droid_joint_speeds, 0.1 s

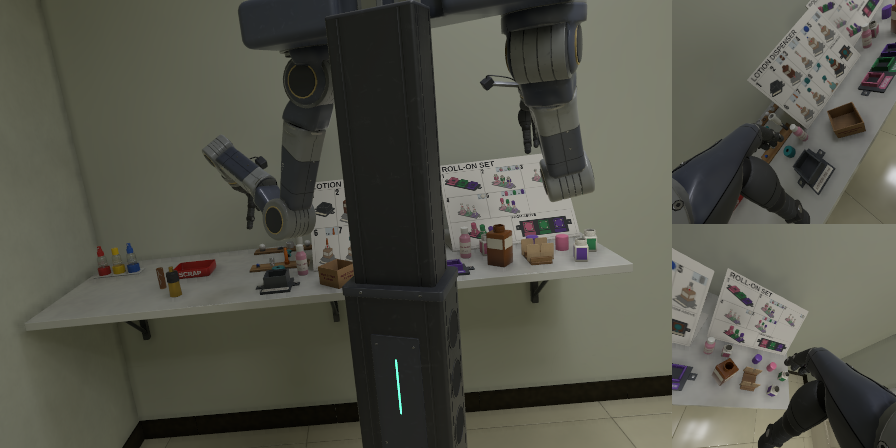R joints 7 39 -20 102 5 -103 15, 538 -148 355, 0 0 -100, 100 0 0, 96, tips 15 -12 123, 21 106 124, 4 106 125, -13 107 122, -28 104 102. L joints 87 24 -18 92 42 -97 -57, 300 541 227, 0 0 -100, -100 0 0, 96, tips 15 12 123, 21 -106 124, 4 -106 125, -13 -107 122, -28 -104 102. Torso joints 750. Base. Camera -865 -263 532, 87 43 -24, 41 -90 -12

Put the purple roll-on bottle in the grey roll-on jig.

[0.00, -0.01, 0.00, 0.03, 0.00, -0.02, 0.00, 0.00, 0.000, 0.000, 0.000, 0.000, 0.000, 0.000, 0.000, 0.000, 0.000, 0.000, 0.000, 0.000, 0.000, 0.000, 0.000, 0.01, 0.00, 0.01, 0.01, 0.01, -0.01, -0.01, 0.00, 0.000, 0.000, 0.000, 0.000, 0.000, 0.000, 0.000, 0.000, 0.000, 0.000, 0.000, 0.000, 0.000, 0.000, 0.000, 0.000, 0.193, 0.237, -0.17]
